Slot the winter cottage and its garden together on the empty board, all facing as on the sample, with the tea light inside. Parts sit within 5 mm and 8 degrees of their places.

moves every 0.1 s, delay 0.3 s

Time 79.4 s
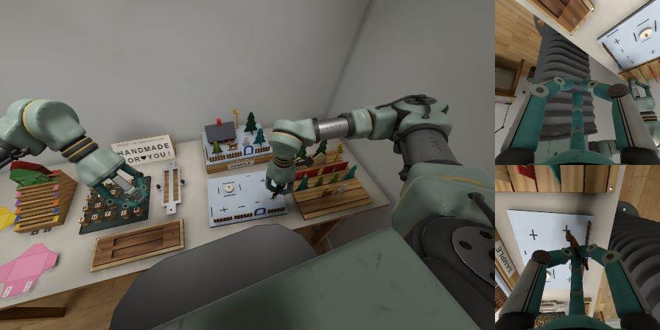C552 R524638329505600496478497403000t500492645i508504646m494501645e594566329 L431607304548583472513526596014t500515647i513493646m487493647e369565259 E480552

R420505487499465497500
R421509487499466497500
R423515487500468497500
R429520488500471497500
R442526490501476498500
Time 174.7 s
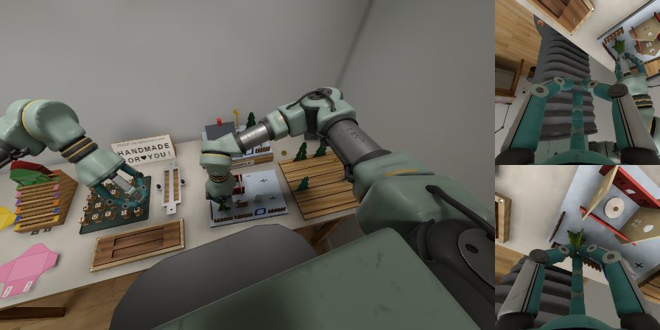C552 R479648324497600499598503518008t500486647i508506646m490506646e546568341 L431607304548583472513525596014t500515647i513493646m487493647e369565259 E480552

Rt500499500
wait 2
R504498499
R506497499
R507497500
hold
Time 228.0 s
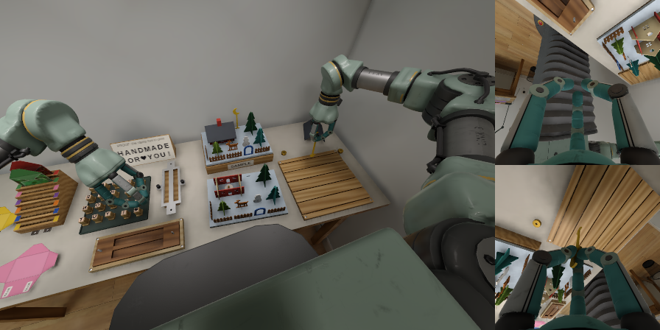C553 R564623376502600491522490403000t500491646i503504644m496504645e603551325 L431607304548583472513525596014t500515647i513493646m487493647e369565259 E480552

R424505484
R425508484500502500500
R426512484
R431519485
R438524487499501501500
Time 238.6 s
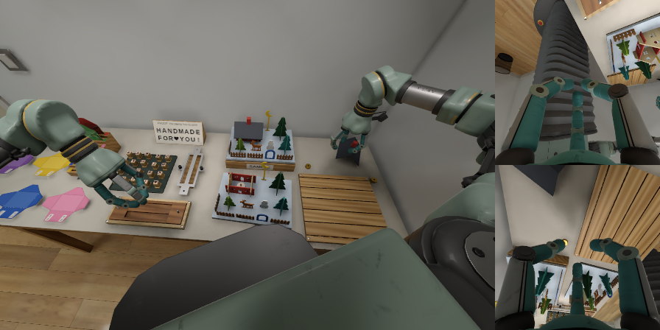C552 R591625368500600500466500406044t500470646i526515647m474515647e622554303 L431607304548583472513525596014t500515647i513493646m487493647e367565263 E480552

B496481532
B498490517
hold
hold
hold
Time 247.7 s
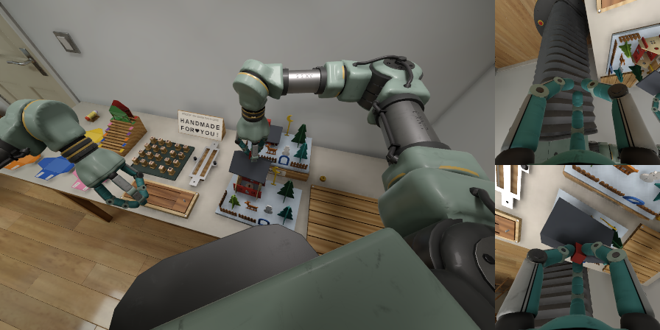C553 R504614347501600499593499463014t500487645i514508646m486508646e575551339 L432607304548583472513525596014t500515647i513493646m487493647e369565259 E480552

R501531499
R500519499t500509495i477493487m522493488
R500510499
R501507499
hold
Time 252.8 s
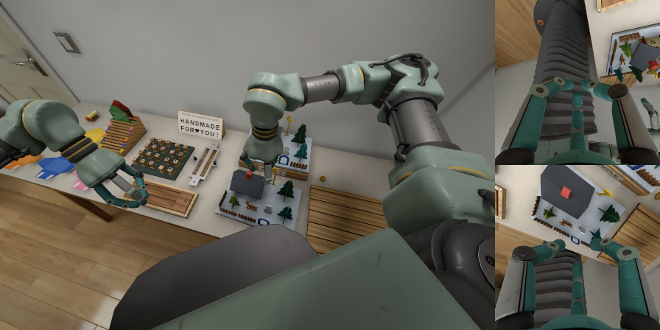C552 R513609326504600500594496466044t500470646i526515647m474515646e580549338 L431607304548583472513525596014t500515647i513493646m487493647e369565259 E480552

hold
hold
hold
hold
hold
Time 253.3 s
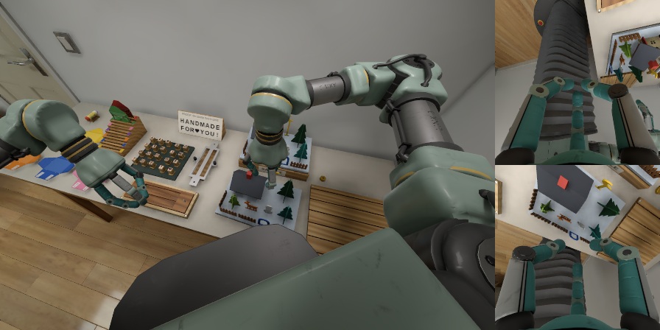C552 R514609323504600499594496466044t500470646i526515647m474515646e580549337 L431607304548583472513525596014t500515647i513493646m487493647e369565259 E480552

hold
hold
hold
hold
hold
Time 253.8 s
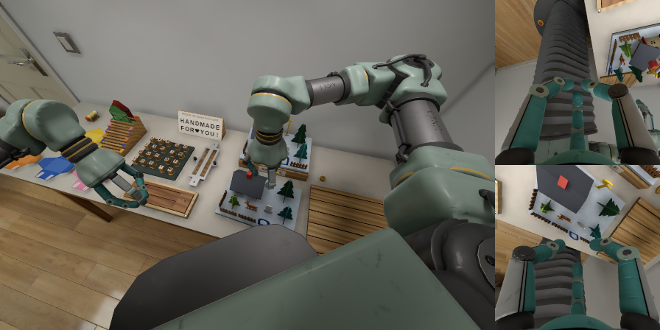C552 R514609323504600499594496466044t500470646i526515647m474515646e580549337 L431607304548583472513525596014t500515647i513493646m487493647e369565259 E480552

done
